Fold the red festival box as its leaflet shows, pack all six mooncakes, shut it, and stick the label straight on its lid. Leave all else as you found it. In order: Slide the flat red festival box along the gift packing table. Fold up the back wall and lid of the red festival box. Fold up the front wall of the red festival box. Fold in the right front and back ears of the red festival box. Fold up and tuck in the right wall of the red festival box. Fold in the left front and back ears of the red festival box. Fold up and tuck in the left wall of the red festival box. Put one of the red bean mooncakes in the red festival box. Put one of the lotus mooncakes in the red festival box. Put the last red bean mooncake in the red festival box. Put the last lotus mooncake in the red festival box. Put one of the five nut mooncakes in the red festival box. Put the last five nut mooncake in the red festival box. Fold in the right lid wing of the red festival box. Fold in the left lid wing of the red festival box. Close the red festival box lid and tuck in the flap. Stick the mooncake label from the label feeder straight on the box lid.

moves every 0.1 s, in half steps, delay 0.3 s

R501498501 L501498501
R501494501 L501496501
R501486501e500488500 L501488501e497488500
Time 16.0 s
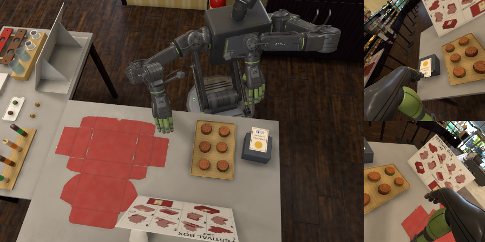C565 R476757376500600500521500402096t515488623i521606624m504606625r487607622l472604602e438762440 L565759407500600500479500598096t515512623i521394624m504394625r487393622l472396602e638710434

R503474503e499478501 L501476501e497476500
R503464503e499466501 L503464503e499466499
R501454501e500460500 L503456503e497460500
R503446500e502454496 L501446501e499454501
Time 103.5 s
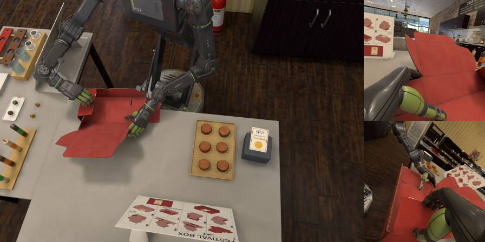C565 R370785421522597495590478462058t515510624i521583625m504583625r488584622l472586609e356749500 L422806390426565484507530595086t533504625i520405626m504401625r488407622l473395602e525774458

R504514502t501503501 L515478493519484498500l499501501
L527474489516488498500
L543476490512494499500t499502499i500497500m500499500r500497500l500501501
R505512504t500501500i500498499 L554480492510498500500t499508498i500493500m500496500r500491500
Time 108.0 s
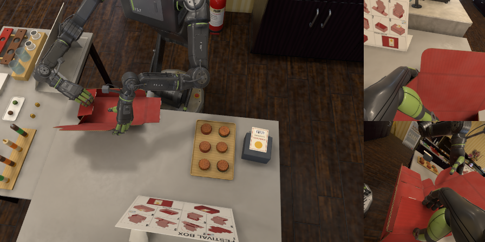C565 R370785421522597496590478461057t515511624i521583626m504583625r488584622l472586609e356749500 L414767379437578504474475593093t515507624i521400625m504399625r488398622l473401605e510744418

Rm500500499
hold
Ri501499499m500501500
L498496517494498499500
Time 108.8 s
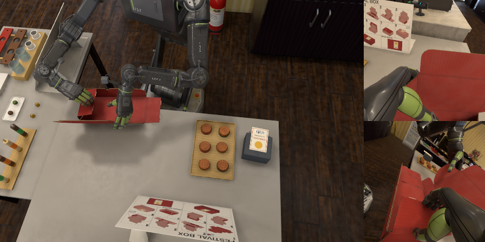C565 R370785421522597496590478461057t515511624i522582625m504583625r488584622l472586609e356749500 L414765384438578496470481594094t515507624i521398625m504399625r488398622l473401605e509746419

L500494543487496500500
L500496543488498501500
L500498543490498500500i501502500
Rt498499500 L500500540490498500500
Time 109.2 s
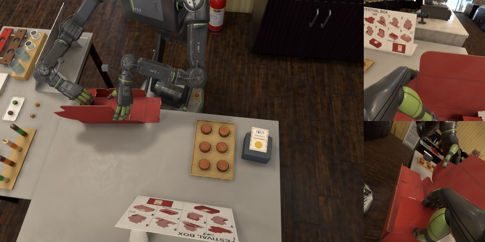C565 R370785421522597496590478461057t515511624i521583625m504583625r488584622l472586609e356749500 L414762394439578486467491594094t515507624i521398625m504399625r488398622l473401605e508748420

L501500537490498500500i501498499e491506504
L501500527i500495498
Li500493497
Li500493497
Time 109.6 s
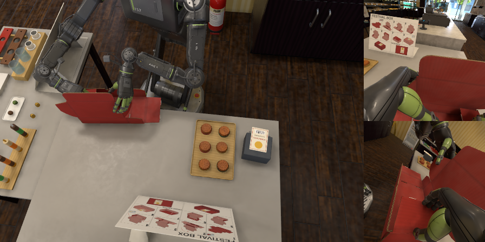C565 R370785421522597496590478461057t515511624i521583626m504583625r488584622l472586609e356749500 L414762402439576479465499594091t515507624i521404627m504399625r488398622l473401605e506751423

Li501493496
L502498499i501492496
L500498487502502499500i500495497
L501498474504502499500i500501501
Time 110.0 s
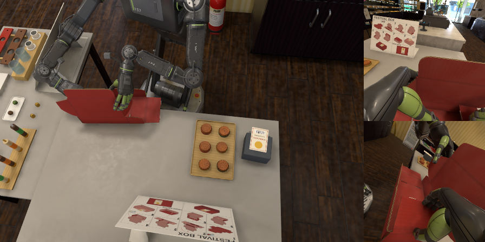C565 R370785421522597496590478461057t515511624i521583626m504583625r488584622l472586609e356749500 L414762404439576477465500594093t515507624i521400626m504399625r488398622l473401605e505751423

L502498466506502501500i499504503
Rt498498500i500501499 L502498466506502501500i500505502
L502498476504502499500
L500498490
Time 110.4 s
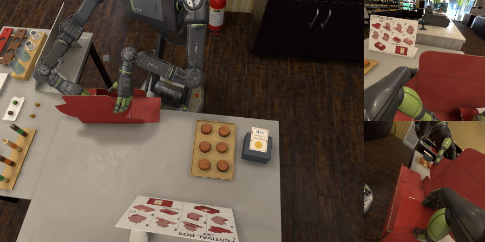C565 R370785421522597496590478461057t515511624i521583626m504583625r488584622l472586609e356749500 L414762400439577480467497594095t515507624i521396624m504399625r488398622l473401605e506750422

hold
Rt498499501i500499501
hold
Rm500499501
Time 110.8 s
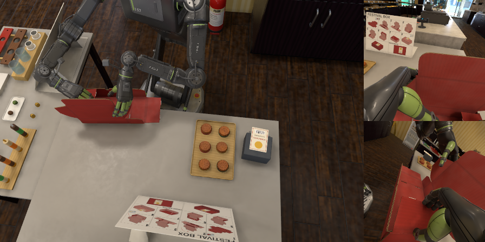C565 R370785421522597496590478461058t515511624i521584625m504583625r488584622l472586609e356749500 L414762397439577483467496594093t515507624i521399625m504399625r488398622l473401605e507749421

R501500502500500500500m500499500
R501502502
R502504503
R504500505502500499500t500501500i500499500
R502498503503498500500i500498500
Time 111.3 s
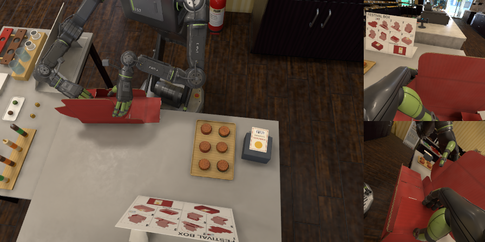C565 R370785421521598496590479461058t514510625i521583626m504583625r488584622l472586609e356749500 L413762397439577482467496594093t515507624i521399625m504399625r488398622l473401605e506749421

R497498500500492500500i500499500
R493498498500486500500t501498500i500502500m500502500r500502500l500501501
R492498499500484500500t501497500i500503500m500503500r500503500l501500501
R492498499500484500500t501496500i500504500m500504500r500504500l500503500
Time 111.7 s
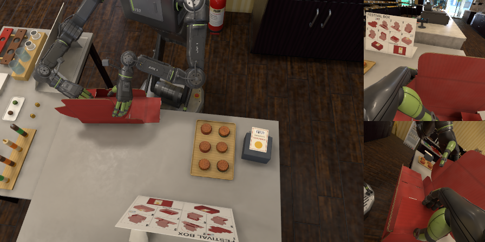C565 R370785421521598497590479462057t514511625i521583626m504582625r488584622l472586609e356749500 L413762397439577482467496594093t515507624i521399625m504399625r488398622l473401605e506749421

R492500499500486500500i500503499m500504500
R494498499498488501500
R498498501i500501500
R501498502501498502500
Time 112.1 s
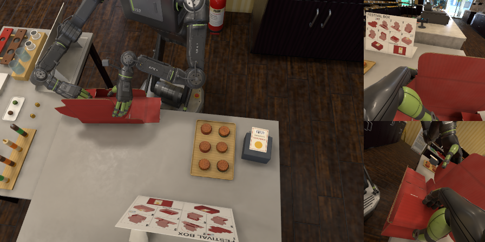C565 R368785421522598500594479473063t515508625i521586626m504586625r488587622l473588609e356746495 L413762397439577482467496594093t515507624i521399625m504399625r488398622l473401605e506749421

Ri500499501
Ri500499500
Rm500499501
R503500500498498501500m500498501
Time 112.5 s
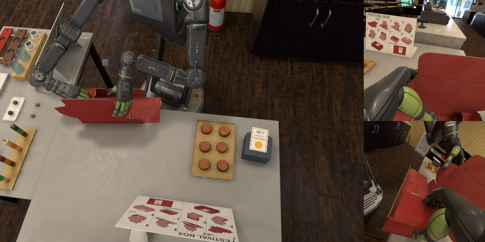C565 R367785420522598501595479477066t515507625i521588625m504589625r488588622l472590609e357744492 L413762397439577482467496594093t515507624i521399625m504399625r488398622l473401605e507749421

R506510498495490504500t500503500i500498500m500498500
R508524494493480508500t500510499i500495500m500497499r500498500l500498500
R508532491494476512500t501520498i500490500m500494499 L503498500
R510532493496480515500t501526496i500485499m500491499r500496500l500497500
R511532494497486520500t500495500i500501500m500497501
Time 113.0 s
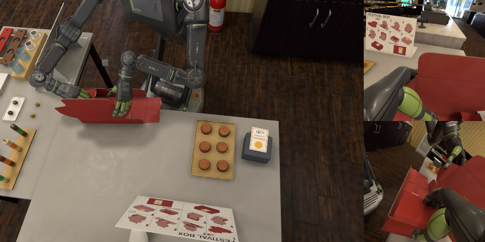C565 R367786420521598500596479480065t515507625i521587625m504588626r488588622l472590609e357744491 L413762397439577482467496594093t515507624i521399625m504399625r488398622l473401605e507749421

R509534498500492523500t499487501
R506526501501496517500t499483501i500506500
Rt500494500i500503500m500501500
Rt500500499
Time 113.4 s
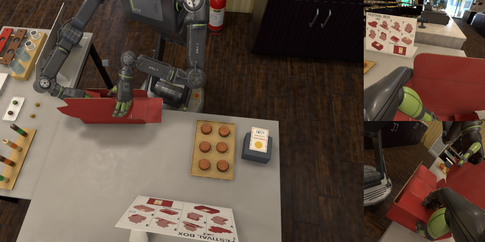C565 R368793418511599499599489495041t516523623i521578625m504580624r488584622l472586609e360743487 L414762397439577482467496594093t515507624i521399625m504399625r488398622l473401605e507749421

Rt500502500i500499500 Li499500501
Rt500504500i500496500r500497500l500497500
R504504502t500507500i500497500m500498500r500495500l500495500 L502498503
R507512502501502504500t500508500i500497500 L504498505498498501500
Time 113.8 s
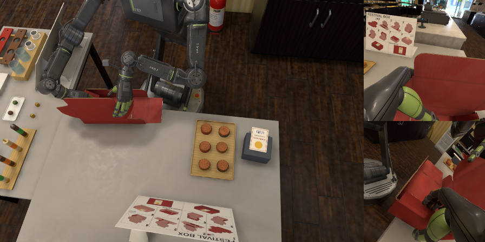C565 R368796418503600500600497497060t515509624i521584625m504584625r488584622l472586609e361744487 L414762397439577482467496594093t515507624i521399625m504399625r488398622l473401605e507749421

R507518502t500507500i500496500m500497500r500496500l500496500 L505498506
R507518502501500504500t500505500i500496500m500496500r500496500l500497500 L505498506
R501516502501500504500t500505499i500496500m500496500r500496500l500496500 L506498505498500501500i501501500
R498516501t500506499i500496500m500496500r500497500l500497500 L506498505
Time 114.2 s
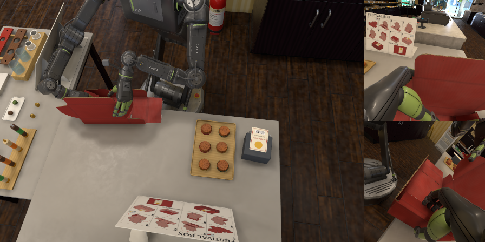C565 R369797418502600500600498496051t515516624i521581625m504583625r488579622l473581609e361744487 L414762397439577482467496594094t515507624i520399626m504399625r488398622l473401605e507750422

R497514502t501507499i500496500m500497500r500499500l500497500 L505498506498498501500
R497512502t501507500i500496500m500497500r500499500l500497500 L504498505i500499500
R497508502499500498500t501508499i500495500m500497500r500498499 L502498506
R496502501499500496500t500509499i500494500m500496500l500497500 L503498508498500501500
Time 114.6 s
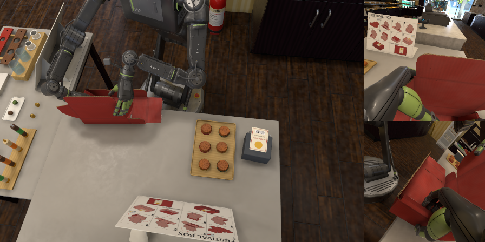C565 R369801418500600500600500496043t515520624i521577625m504578625r488575622l472577609e362745487 L415762398438576481467497594093t515507624i521400626m504399625r488398622l473401605e507750422

R496498501t500510498i500493499m500495499l500497500 L502498509
R496496501499500496500t500510498i500493499m500495499l500497500 L503498508497498500500
R496496501499500496500t500510498i500492498m500495499r500499500l500497500 L502498506
R497496502499500496500t501510498i500492499m500495500l500497500 L500498507
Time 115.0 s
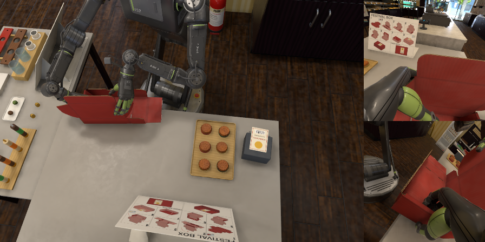C565 R367803418502600500600498496034t516525624i521573625m504575625r488573621l472573609e362745486 L415762399438576480466497594094t515507624i521398626m504399625r488398622l473401605e507751422

R497494502499500496500t501510497i500492498m500495499l500497500 L502498506
R497492502499500496500t501512497i500491498m500495499r500499500l500497500 Li499501499
R498492501501500494500t501513497i499491498m500495499
R498494501501500494500t501514496i499491498m500494499r500499500 Li500500499
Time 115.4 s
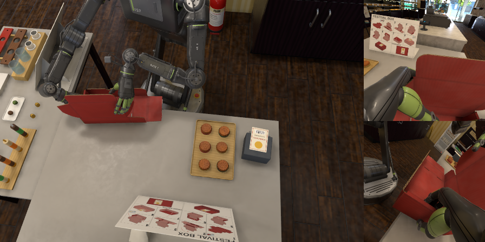C565 R366803418505600500600495496024t515530623i521569625m504570625r488572621l472569609e362744485 L415762400438576478465498594094t515507624i521399626m504399625r488398622l473401605e507751423

R498494501498500494500t501515495i499489497m500493498r500499500l500498500 Li500499500
R498494501498500494500t502516495i500488497m501492498r500498500
R497494502501500494500t502517495i500487497 Li500500501
R498494501501500494500t502518494r500498500l501497499
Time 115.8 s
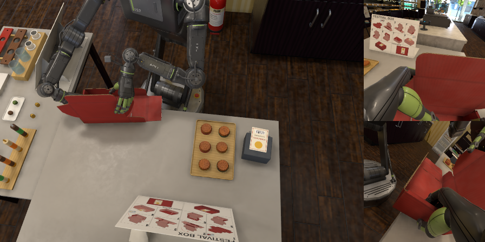C565 R365802418509600500600491496022t515532623i521568625m504569625r488571621l472567609e363743483 L415762400438576478465498594093t515507624i520400625m504399625r488398622l473401605e507751423

R501494502t502519493i499487496m500492497r500498500
Rt502520493i499487496m500492497r500498500
R502500503499500506500t502521492i499487495r500498500 Li501501500
R504506502500500513500t502521492i500486496m500493498r500498500
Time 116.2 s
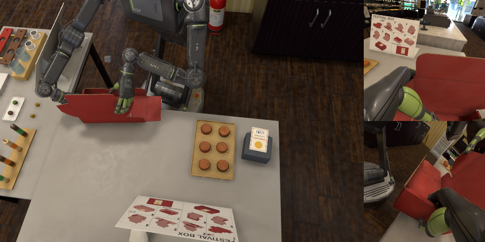C565 R364802418513599500599487496017t516534623i521565625m505566625r488569621l472566609e363741481 L415762400438576478465498594094t515507624i521398625m504399625r488398622l473401605e507751423

R505508504501502517500t502521491i500486495m500492497r500498500
R505508504502502519500t502521491i500485495r500498500 Li500499500
R505510504502500519500t502523490i499485495m500492497r500498500
R506512501502500519500t502524489r500497500
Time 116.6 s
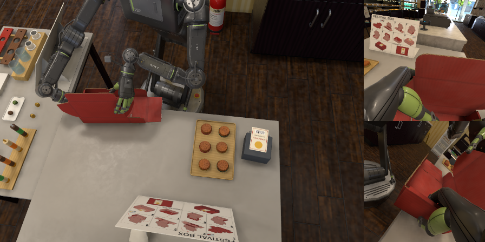C565 R365802418509600499599491496011t516537622i521563624m504564624r488567621l473564609e363742483 L415762400438576478465498594093t515507624i521400626m504399625r488398622l473401605e507751423

R504514502501500514500t502525488i499486495
Rt503525488i500487495m500495499r500497499 L500500500i499501500
hold
Rt503525488i499485494m501493498r500498500
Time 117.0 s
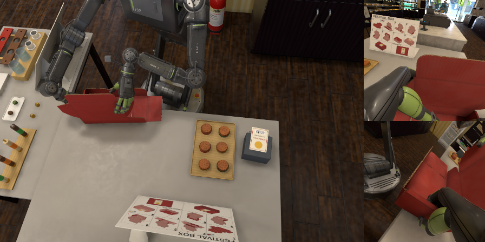C565 R365804418496600500600504496005t516539622i521558623m504560623r488564621l473564609e362744486 L415762400438576478465498594094t515507624i521398626m504399625r488398622l473401605e507751423

hold
hold
Rr500497499
L503496500
hold
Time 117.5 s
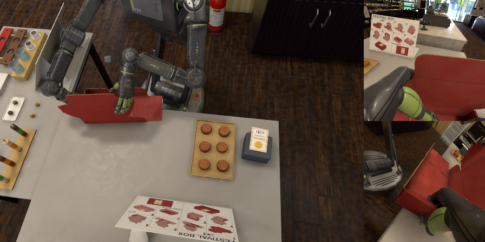C565 R365804418493600500600507496004t515540622i520558623m505560623r488561621l473564609e362745486 L415762400438576478465498594093t515507624i521399626m504399625r488398622l473401605e507751423

hold
hold
L526484495
L551470491
L560464490e550482487
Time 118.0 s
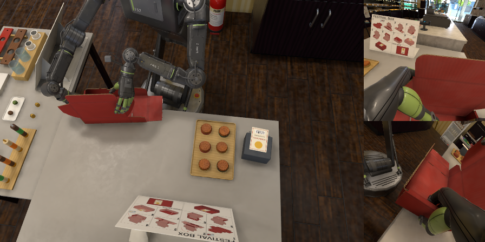C565 R365804418493600500600507496004t515540622i520558623m505560623r488561620l473564609e362745486 L415762400438576478465498594093t515507624i520399626m504399625r488398622l473401605e507751423

L558466496e549480488
L555466529498504501500e542490496
Rm500494498r500496499 L547470562498510501500r500501500l500499500e532500503
L522470561496526501500t500495501i500503501m500501500e531496501
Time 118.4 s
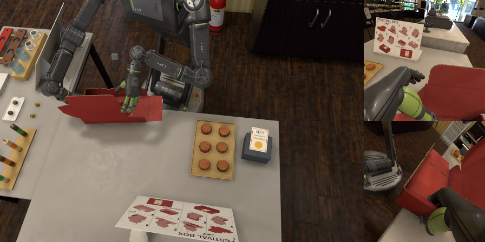C565 R365804418493600500600507496004t515540622i520558623m505559623r488561620l473564609e362745486 L425756398438576478465498594093t515507624i520399626m504399625r488398622l473401605e514749421

L492472546492542503500t500498500i501502500m500502500r500502500l500501500e538484497
L477474535492550506500t500491502i500504501m500502500e544478495
L473474531493552508500t500499499i500502499m500503500r500503500l499500500e544478495
L467476530490552507500t500492501i500503501l500501501e535478493
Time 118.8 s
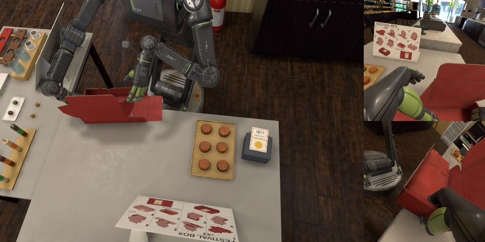C565 R365804418493600500600507496004t515540622i520558623m505560623r487560621l473564609e362745486 L432749409435574485478501598090t515505625i520401626m504400625r488399622l473400605e522748421

Rt503524488r501496498 L461482532489552506500t500502499i500501499m500504500r500503500l500503502
L443494538488548501500t500498500i500501500m500502500r500503500
L428508544486544498500t501487501i500507501m500504500r500504500l500503502
L418528547487530492500t500502500i500499500m500501500
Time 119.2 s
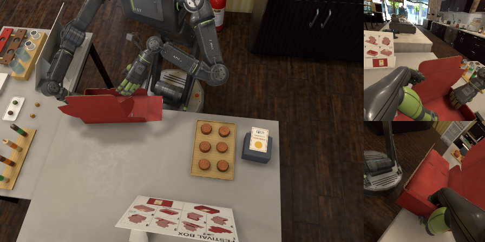C565 R365804418493600500600507496004t515540622i520558623m505559623r487560621l473564609e362745486 L425744417430571506516507598081t515499626i521404626m504403625r488402622l472401605e530743419

L417542543488514487500t500493500i500504500m500504500r499503500l500502501e406516496
L417552540489504483500t500506498i500498498e392516504
L419556536491496482500i500500499m500504500r500504500l500503501e391518515
L422562536490492480500t500502499i500501499e392520527
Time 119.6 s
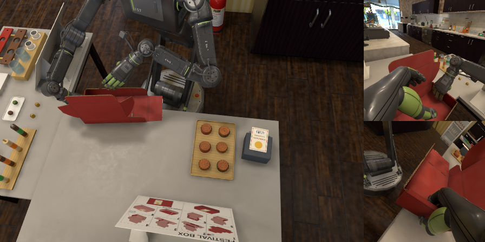C565 R365804418493600500600507496004t515540622i520558623m505559623r488560620l473564609e362745486 L408750427437576517543515589074t515496626i521407626m504406625r488407622l472405607e517744418

L428564534489492483500t500495500i500504500m500502500r500504500l500504501e401518532
Rt502524489 L433570534491492484500t501480500i500510501m500506500e415518537
L442576529489494486500t500496500i500505500m500505500r500504500l500505501e429518542
L459580526487496492500t500500499i500504500m500504500r500504500e456522538
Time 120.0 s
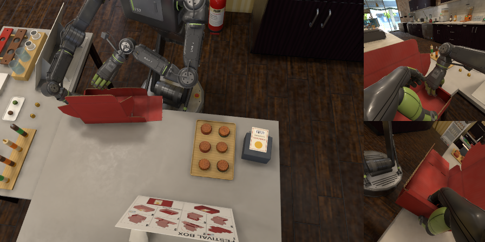C565 R365804418493600500600507496004t515540622i520558623m505559623r488560620l473564609e362745486 L393762434447584511542515590072t515497625i521409625m504410625r488410622l473409608e499747421

L475582519487498500500t500497499i500502499m500503499r500504500e481528535
L478574507490500503500t500488499i500505500m500503500l500501500e489524528
L475566497492500503500t500501500i500501500m500501500e488516524
Ri500486495m500495499r500495498 L477558493
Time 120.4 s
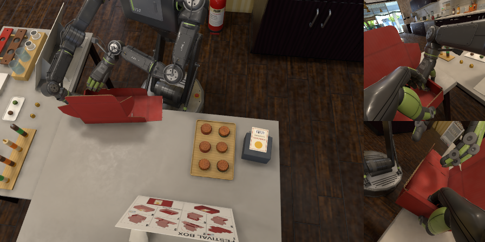C565 R365804418493600500600507496004t515540622i520558623m505559623r488560620l473564609e362745486 L382779440454589501540519590058t515489624i521416626m504415625r487415622l473414609e484751429

L482546496
L493526500
hold
hold
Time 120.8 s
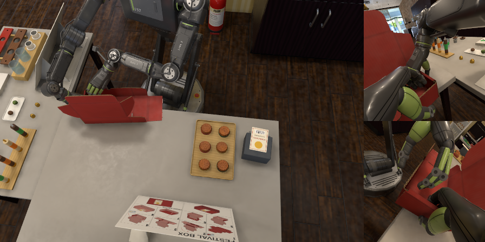C565 R365804418493600500600507496004t515540622i520558624m504560624r488560620l473564609e362745486 L376793439453588497540524589055t515487624i521418625m504417625r487416622l473414609e482755434

L502498499
hold
L497498500
Rt502523490r501494497 L494496499
L493496500
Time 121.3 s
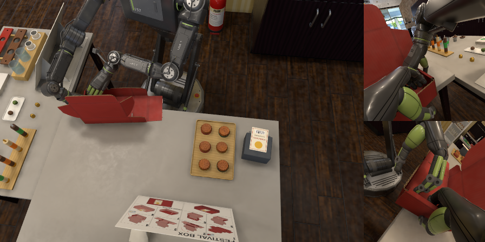C565 R365804418493600500600507496004t515540622i520558624m504560624r488560620l473564609e362745486 L376795439453588497540524589056t515489624i521417625m504417625r487416622l473414609e481756436

L494498502
L496498501
L493498500i501499500
R501498502500500500500 L503498500
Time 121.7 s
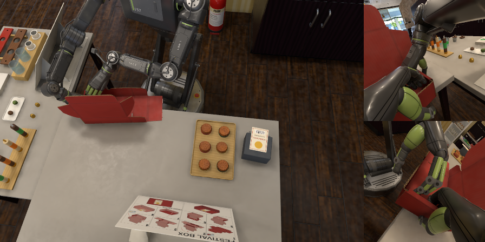C565 R365804418493600500600507496004t515540622i520558624m504559624r488560620l473564609e362745486 L374795439453588497540524589056t515489624i520418625m504417625r487416622l473414609e480756436

hold
R503500500t503526488i500485494m500493498r500496498
Li501498500
hold
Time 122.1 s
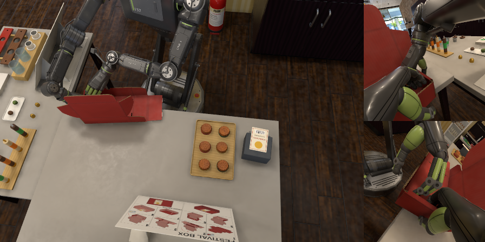C565 R365804418493600500600507496004t515539622i520558624m504559624r488559619l473564609e362744486 L374795439453588497540524589056t515489624i521418625m504417625r487416622l473414609e479756437

hold
L504484502
L507468502502500499500
L498462504
L486466505i500501500
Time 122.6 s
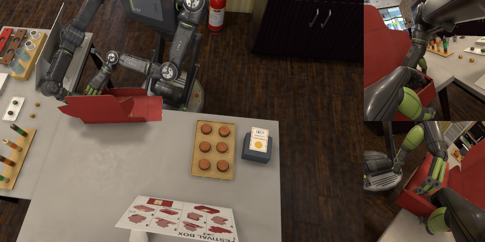C565 R365804418493600500600507496004t515539623i521558624m504559624r488559619l473564609e362745486 L374795439453588497540524589057t515489624i521417625m504417625r487416622l473414609e480756437

L474476509
L468484511
L479498509
L495510504e492498503
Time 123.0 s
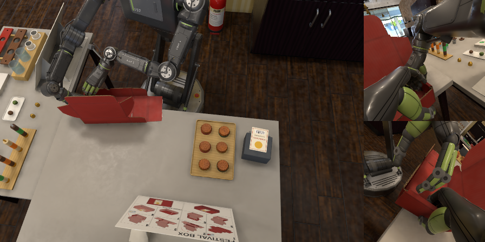C565 R365804418493600500600507496004t515539623i521558624m504559625r488559619l473564609e362745486 L372788440453588498540523589057t515489624i522417625m504417625r487416622l473414609e478754436

L503518500
L503518500
Rm500492497
L503516500502500499500m499500502
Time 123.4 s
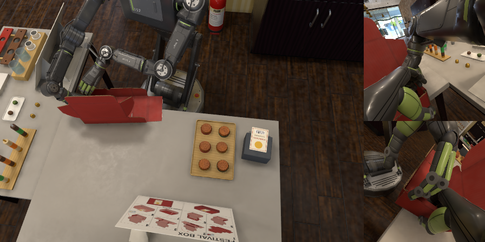C565 R365804418493600500600507496004t515539623i521558624m504559625r488559619l473564609e362745486 L368788441453588498540523589057t515489624i522417625m505417625r487416622l473414609e474753438

hold
Lm498500502
hold
L504520499
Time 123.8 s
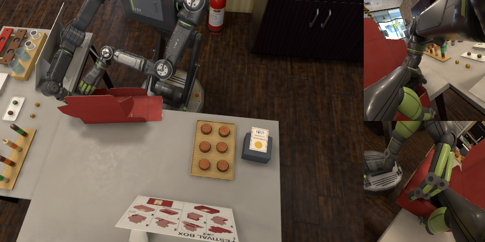C565 R365804418493600500600507496004t515539623i521558624m504559625r488559619l473564609e362744486 L368789441452588496539525588057t515489624i522417625m505417624r487416622l473414609e474754438

L504526499m498500503
L504532499
L504534499
L507536500
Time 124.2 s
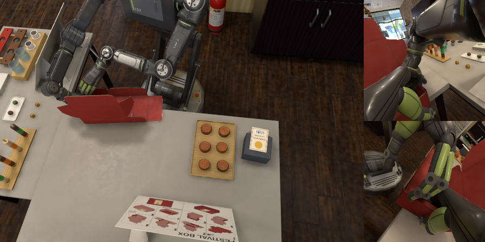C565 R365804418493600500600507496004t515539623i521557624m503559625r488559619l473564609e362744486 L368789441452587496539526588057t515489624i522417625m505417624r487416622l473414609e474754439

L506538498m497501504
L508538497m496502504
L508540497m496503504
hold
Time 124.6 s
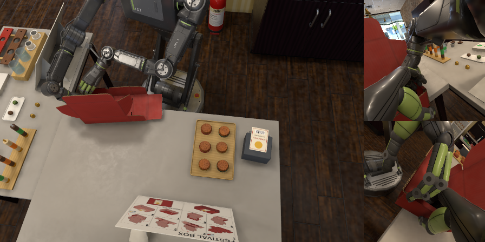C565 R365804418493600500600507496004t515539623i521557624m503558625r488559619l473564609e362744486 L368789442451587495539528588058t515489624i522417625m506415624r487416622l473414609e474754439

Lm495505504
hold
Lm495506503
Lm495507503
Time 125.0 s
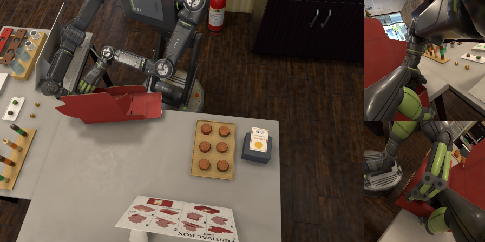C565 R365804418493600500600507496004t515538623i521557624m503558625r488559619l473564609e362744486 L367789442450586494540529587058t515489624i522417625m506414625r487416622l473414609e474755439

L508532494m494508502
L509524496
L508518497m495508502
Rt504528487i499485494m501491496 L508512497
